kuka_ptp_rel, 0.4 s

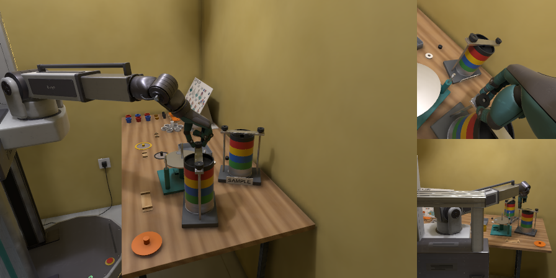R joints 54 94 182 28 -70 -52, 543 -537 1014, -1 -1 -100, 99 -11 -1, 20, tips 15 31 121, 24 66 123, 7 65 122, -8 28 68, -17 30 59. Torso joints 672. Base. Camera 204 -1240 1376, 44 80 -40, 88 -48 0

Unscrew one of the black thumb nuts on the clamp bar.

PTP_REL {A1 1.12, A2 -0.24, A3 34.2, A4 5.54, A5 -10.44, A6 -16.82}
GRIP(23.0)
SET_thumb({thumb_x -0.5, thumb_y -10.3, thumb_z 2.6})
SET_index({index_x 1.3, index_y 8.6, index_z 1.2})
SET_middle({middle_x 0.0, middle_y 4.6, middle_z 0.7})
SET_ring({ring_x 0.1, ring_y 0.6, ring_z 1.7})
SET_little({little_x -0.3, little_y -0.1, little_z 1.2})
